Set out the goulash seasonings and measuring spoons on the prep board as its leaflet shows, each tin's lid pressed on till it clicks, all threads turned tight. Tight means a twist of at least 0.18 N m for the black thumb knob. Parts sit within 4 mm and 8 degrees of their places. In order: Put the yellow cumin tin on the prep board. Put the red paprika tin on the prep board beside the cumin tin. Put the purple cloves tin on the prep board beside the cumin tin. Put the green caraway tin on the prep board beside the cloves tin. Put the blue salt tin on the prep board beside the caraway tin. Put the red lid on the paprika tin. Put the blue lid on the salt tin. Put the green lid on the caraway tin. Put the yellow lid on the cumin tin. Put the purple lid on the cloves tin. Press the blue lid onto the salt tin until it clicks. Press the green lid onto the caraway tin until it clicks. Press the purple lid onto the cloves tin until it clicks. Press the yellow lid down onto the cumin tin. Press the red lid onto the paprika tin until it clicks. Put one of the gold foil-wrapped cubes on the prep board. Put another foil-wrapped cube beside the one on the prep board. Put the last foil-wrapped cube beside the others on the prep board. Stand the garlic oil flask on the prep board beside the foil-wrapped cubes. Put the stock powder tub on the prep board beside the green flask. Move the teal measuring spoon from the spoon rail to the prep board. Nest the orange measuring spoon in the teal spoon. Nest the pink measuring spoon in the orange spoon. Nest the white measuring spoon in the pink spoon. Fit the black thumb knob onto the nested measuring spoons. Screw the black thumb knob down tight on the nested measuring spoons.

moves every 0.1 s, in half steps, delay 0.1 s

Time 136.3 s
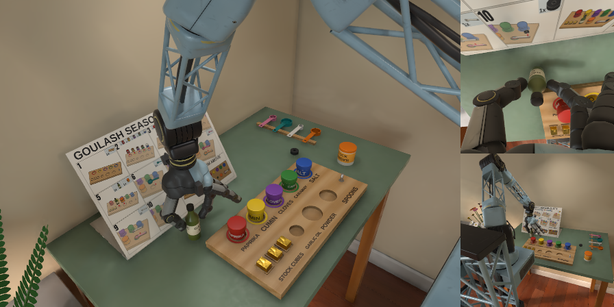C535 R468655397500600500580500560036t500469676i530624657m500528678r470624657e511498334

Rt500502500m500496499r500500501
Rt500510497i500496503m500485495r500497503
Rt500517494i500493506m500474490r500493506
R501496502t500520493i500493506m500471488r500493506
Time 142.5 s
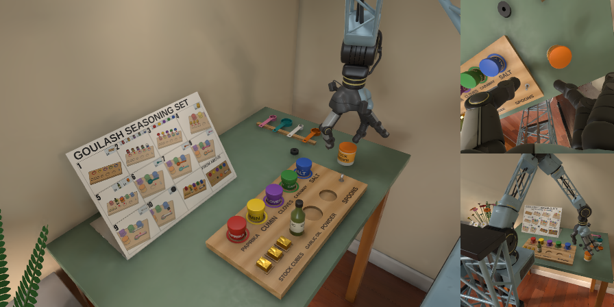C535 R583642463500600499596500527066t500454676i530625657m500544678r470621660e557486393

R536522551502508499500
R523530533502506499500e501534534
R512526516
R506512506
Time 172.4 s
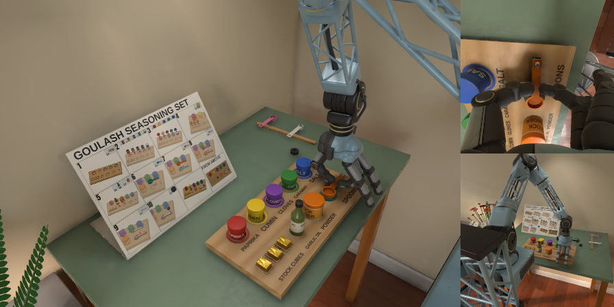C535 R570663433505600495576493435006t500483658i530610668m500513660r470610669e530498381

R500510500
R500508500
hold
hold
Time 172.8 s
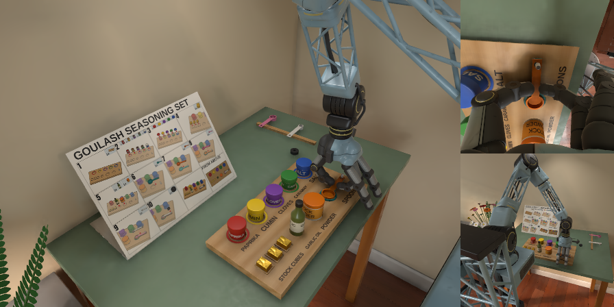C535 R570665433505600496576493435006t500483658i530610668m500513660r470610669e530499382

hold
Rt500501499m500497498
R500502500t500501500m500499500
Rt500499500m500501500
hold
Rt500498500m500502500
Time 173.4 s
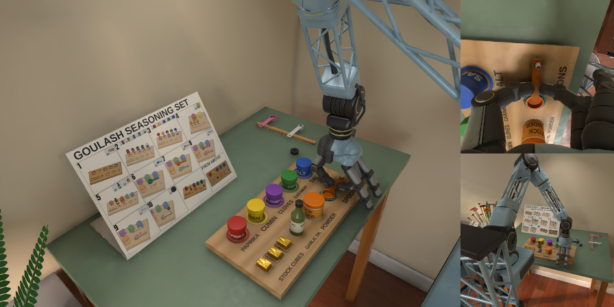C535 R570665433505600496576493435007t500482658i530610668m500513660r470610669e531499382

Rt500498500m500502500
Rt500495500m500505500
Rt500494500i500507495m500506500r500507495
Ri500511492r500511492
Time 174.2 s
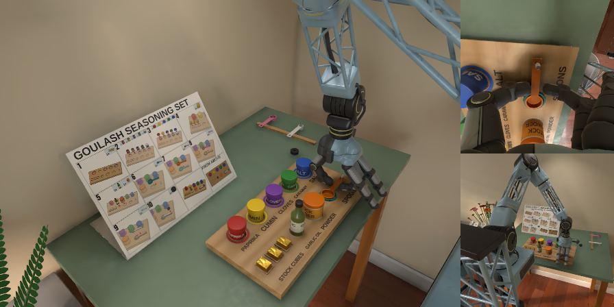C535 R571663433506600496578493438020t500477658i530623658m500520660r470620661e531498382

R510464513499458503500t500496500m500505500
R512476516499444503500t500493500i500501499m500508500
R513484523500438500500t500490500m500511500
R511486524500438500500t500489501m500511501r500505496
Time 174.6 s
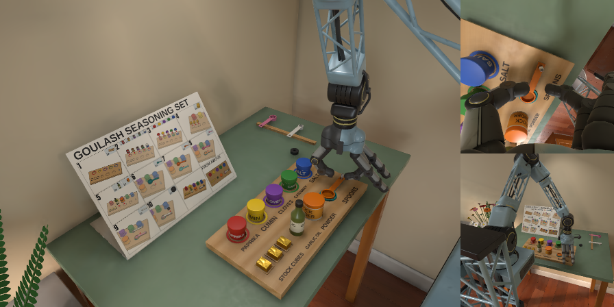C535 R573657437506600498596494472032t500471658i530624657m500527660r470621660e539491382

R507488526498438501500t500488506m500512506
R507492528498438501500t500487512m500512511r500503497e533488518
R504492532499438503500t500489515m500510514e531490519
R501492534499440503500t500489513m500508511e532492521
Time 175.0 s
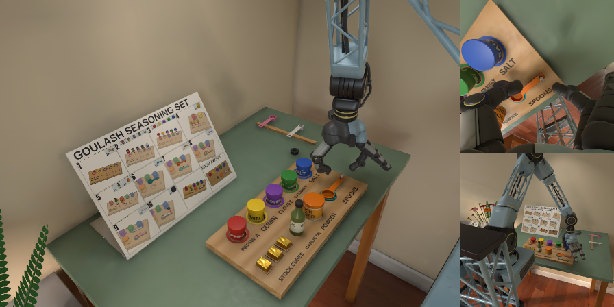C535 R574655443505600499598495519062t500457668i530624657m500542671r470625657e546488386

R501494538498440501500t500490508m500510507e532494524
R497496543498438501500t500489503m500511503
R491496546498438501500t500489500m500512501
R491496549500438500500t500489499m500512500
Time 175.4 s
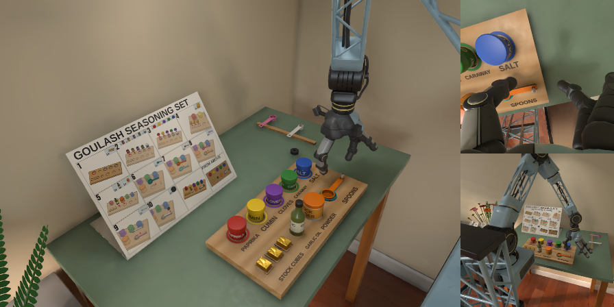C535 R574654452505600500578496562088t500443677i530624657m500555678r470625657e552487391

R487496551500440500500t500488499m500512500
R484498553499440498500t500488500m500512500
R482500554499438498500t500490500m500509500
R480500555498438501500
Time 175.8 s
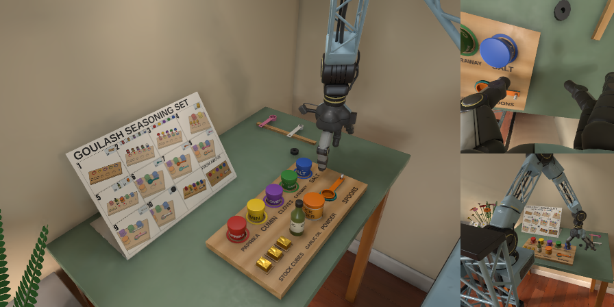C535 R570654463505600502541496591115t500430676i530624657m500569678r470625657e556489397

R477500557498440501500
R477500557500440500500
R474500556499438498500
R474500556499438498500
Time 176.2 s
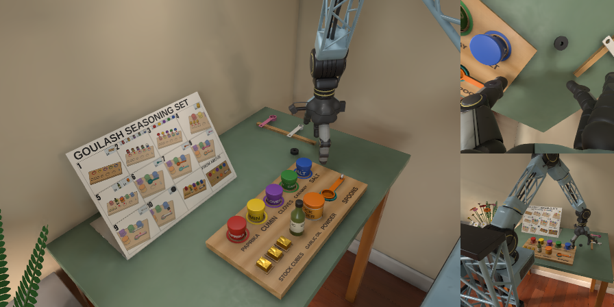C535 R565654476505600502495498600120t500428676i530624657m500571678r470625657e561493403

R473502559502440499500
R470502558502440499500
R469502556502438499500
R470502558502438499500
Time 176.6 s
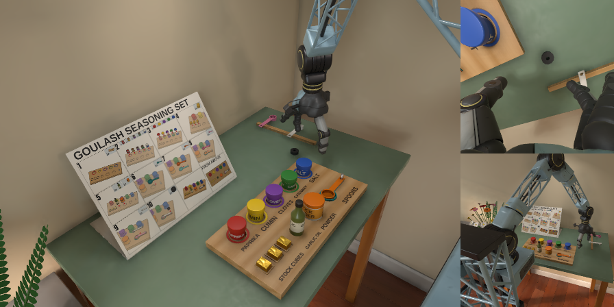C535 R559654488505600505450498587120t500427676i530624657m500571678r470625657e565498409

R470502558500438500500
R469502559500440500500e517530530
R470502561502440499500
R469504559503438498500
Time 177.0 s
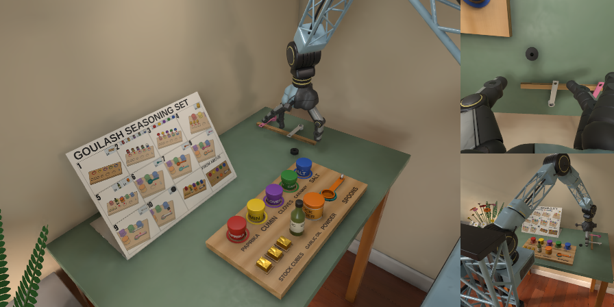C535 R552655501503600506416500554120t500427676i530624657m500571678r470625657e568505416

R470502561504438500500
R470502561503440501500
R470502561503440501500
R469504559503438501500
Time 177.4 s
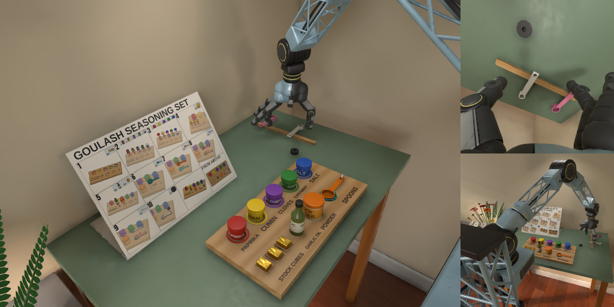C535 R546655514501600508401500510120t500427676i530624657m500571678r470625657e574513423

R469502559503438501500
R470500561503438501500
R470502561504438503500
R469504559504438503500
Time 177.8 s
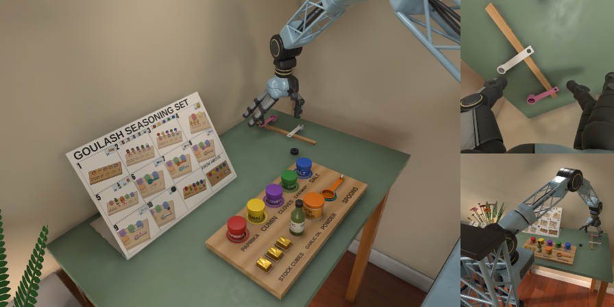C535 R539655527496600509407500463120t500427676i530624657m500571678r470625657e579525431

R469506559504440503500
R469510559504442503500
R476520548504452503500
R482526533503464501500
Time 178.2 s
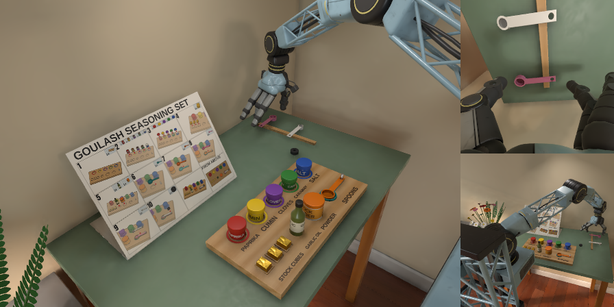C535 R532658539492599507431500428120t500427676i530624657m500571678r470625657e581542437

R489518518503482501500
hold
hold
hold
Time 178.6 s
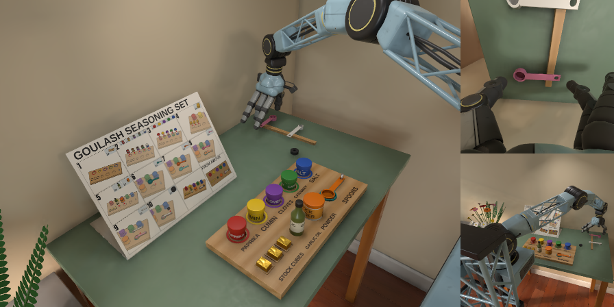C535 R531660542491599508437500422120t500427676i530624657m500571678r470625657e580547438

R500506500
R501510502500498500500
R501518502
R500526500
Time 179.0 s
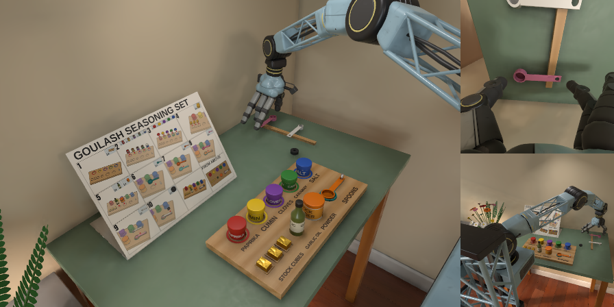C535 R531662542491599507438500422120t500427676i530624657m500571678r470625657e580549439

R499526498
R500516500t500503500m500499500
R500508500t500507500m500495500
R500506500t500506500m500492500
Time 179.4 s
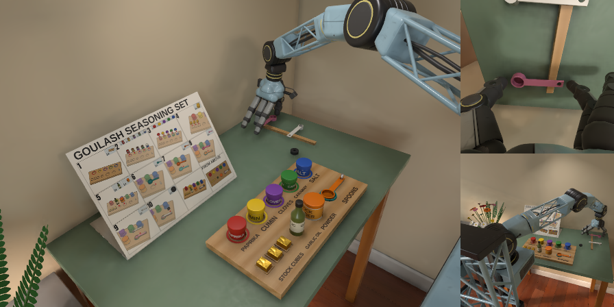C535 R531666542491599508438500422117t500430676i530624657m500569678r470625657e580552439

Rt500503500m500495500
Rt500501500m500495500
Rt500501500m500496500
Rt500502500
Rt500499500m500499500
R500498500t500502500i500497502m500494500r500497503
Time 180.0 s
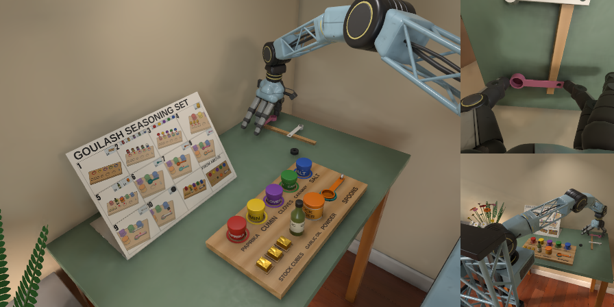C535 R531667542491599508437500422107t500433676i530624657m500563678r470625657e580552439

R500492500t500503500i500493506r500493506
R499484498t500505500i500493506m500493500r500493506
R499474498t500506500i500493506m500493500r500492506
R500468500i500492506r500492506
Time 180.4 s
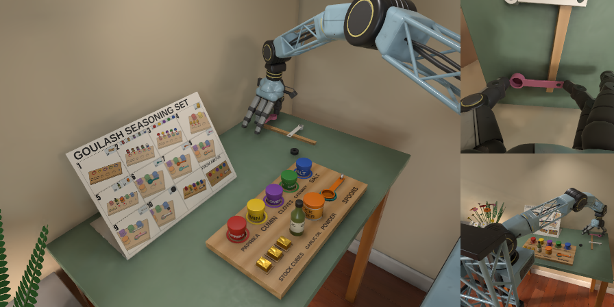C535 R531664542491599508437500422105t500433676i530617663m500561678r470618663e580550439

R501466502i500492506r500492506
R502470499i500493505r500492505
R500482500
hold
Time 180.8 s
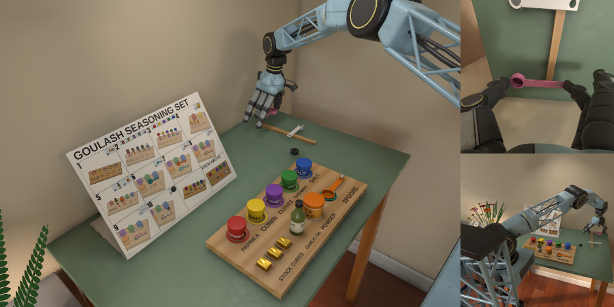C535 R531658542491599508437500422105t500434676i530609669m500562678r470608669e581546438

R500500500r500497502
hold
hold
hold
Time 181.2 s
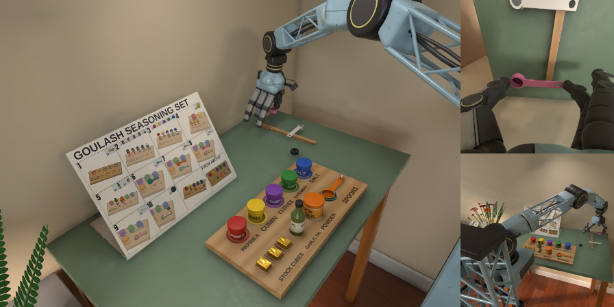C535 R531658542491599508437500422105t500434676i530609669m500562678r470605671e581546438

R507488480500516500500
R516476459500532500500
R524474441500546500500
R526486433499556498500
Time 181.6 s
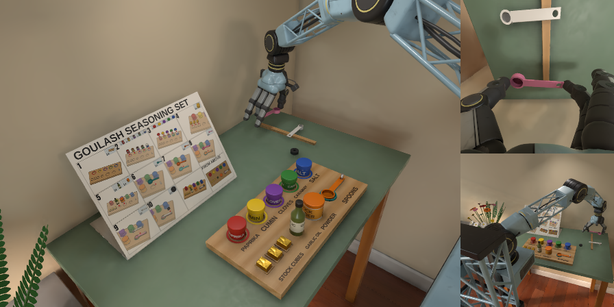C535 R534654534492599510422500437105t500434676i530609669m500562678r470605671e582532434

R529496429497560499500
R528494427497560499500
R530494426497560499500
R528494427499560498500e463438454
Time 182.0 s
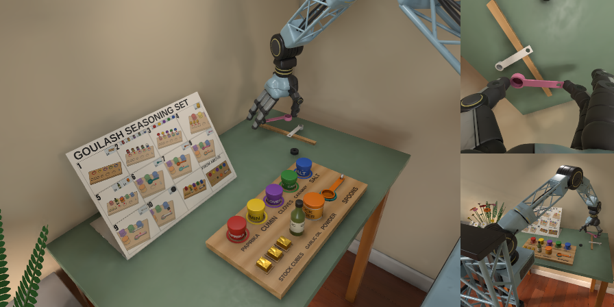C535 R541653519497599512402500478105t500434676i530609670m500562678r470605671e578514426

R528496427499558498500e460446454
R528494427497558499500e461452455
R531494428497560499500e464456456
R529492429497560499500
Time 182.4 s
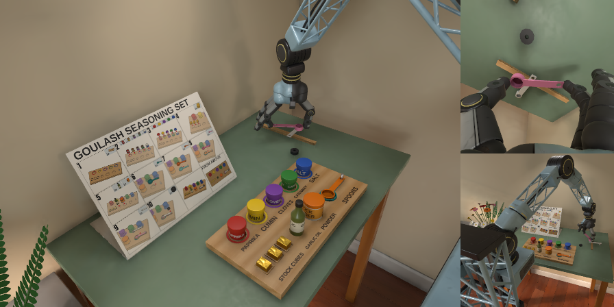C535 R547652503502599511403499523105t500434676i530609670m500562678r470605671e570503416

R528494427497560499500
R528494427497560499500
R529496429499558498500
R529496429498558497500
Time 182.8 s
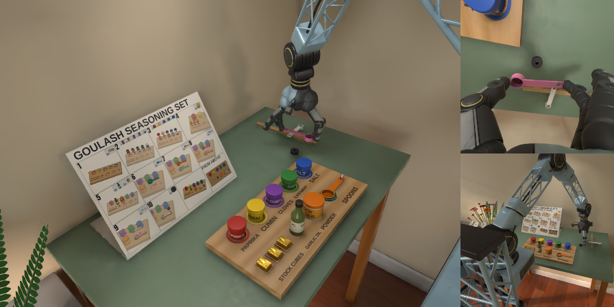C535 R553651487506599509423499564105t500434676i530609670m500562678r470605671e564495406

R529496429496560497500
R527496430499560498500
R529498429499558498500
R526498428499558498500
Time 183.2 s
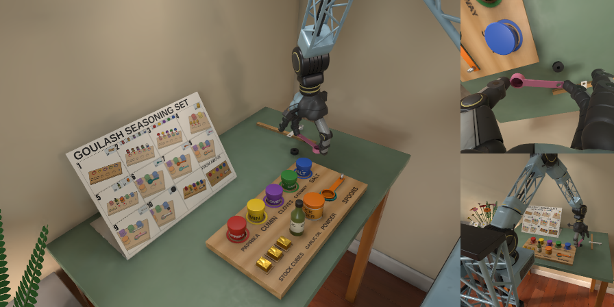C535 R560650472510599505459500591105t500434676i530609670m500562678r470605671e558490398

R524500429497560499500
R522500428497560499500
R520498429499558498500
R520496429499558498500
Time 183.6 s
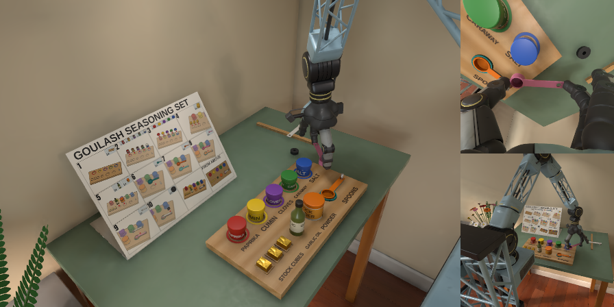C535 R565650456511599500504500600105t500434676i530609670m500562678r470605671e553486390

R518498430497560499500
R516500431497560499500
R515504432499558498500e477494472
R512510436499554498500e478498478
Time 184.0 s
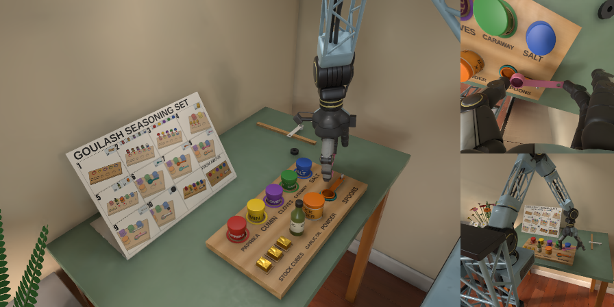C535 R568650441510599494547500588105t500434676i530609670m500562678r470605671e550483384

R509522451497542499500
R507530471497526499500
R504522486499512498500
hold
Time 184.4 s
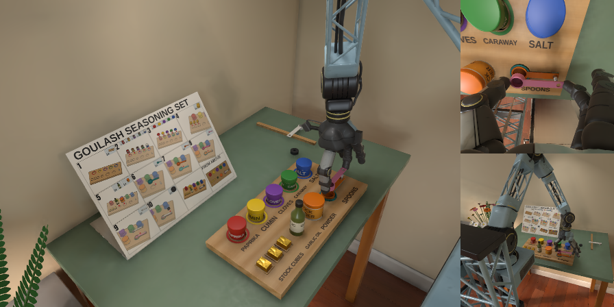C535 R570655433509599491566500575105t500434676i530609670m500562678r470605671e547485384

hold
hold
R501508502
R503514501500498500500
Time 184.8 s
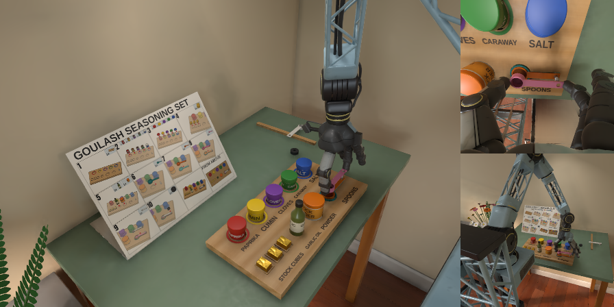C535 R570656433510599492566500575105t500434676i530609670m500562678r470605671e547486384

R503516501
R500516500
R500514500
R500510500501500502500
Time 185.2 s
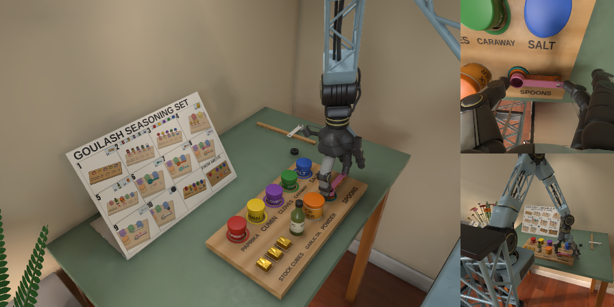C535 R570659433510599492565500576105t500434676i530609670m500562678r470605671e547488387

R500506500
R500506500
hold
hold
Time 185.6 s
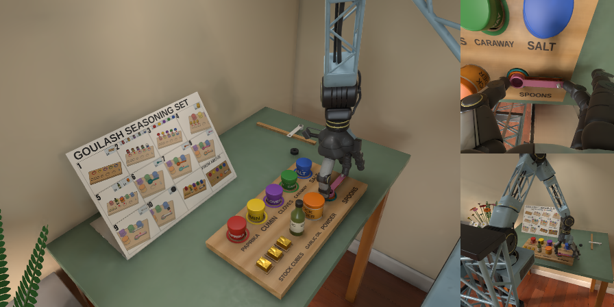C535 R570660433509599492565500576105t500434676i530609670m500562678r470605671e548489388

hold
R502500499t500503500m500494500
Rt500501500m500498500
R500502500t500499500m500501500
hold
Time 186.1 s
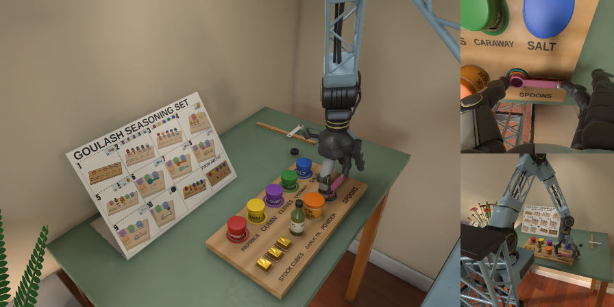C535 R570660433509599492565500576106t500433676i530609670m500562678r470605671e548489388

R500500500t500499500m500501500
Rt500499500m500501500
Rt500497500m500503500
Rt500493500i500505496m500507500r500506496
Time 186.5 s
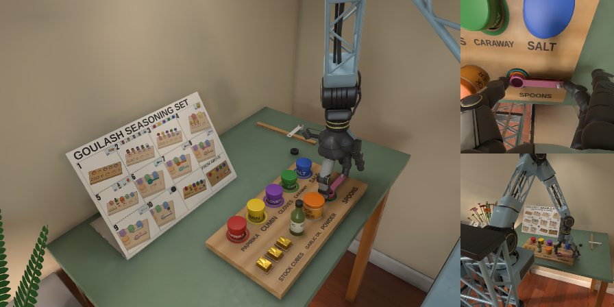C535 R570661433509599492565500576109t500432676i530609670m500564678r470605671e548489389

Ri500510492m500507500r500513491
Rt500496500i500513491r500515489
Rt500499500i500511492r500513491
Ri500507494r500508494
